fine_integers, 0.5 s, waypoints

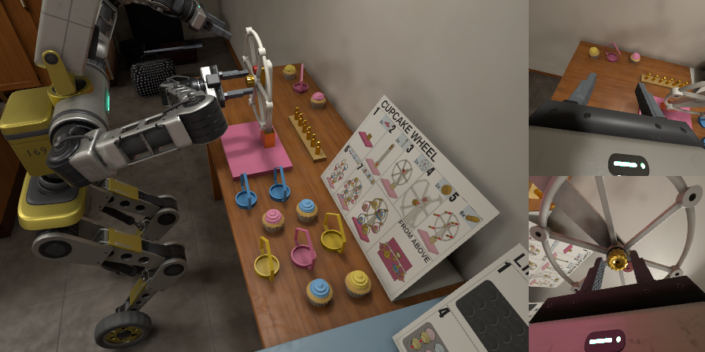R 488 -11 254, 100 -1 1, 1 87 49, 46. L 484 255 301, 81 8 -58, 5 -100 -7, 70. Base. Camera 274 -897 768, 21 69 -70, 96 -29 0
48775,-1147,25390,4107,15203,3947,4617,48412,25536,30062,-27202,-143,-13955,6971,0,0,0

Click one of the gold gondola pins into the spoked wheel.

48789,-1129,25432,-114,15647,-397,4617,48416,25520,30045,-27206,-143,-13951,6971,4,0,0
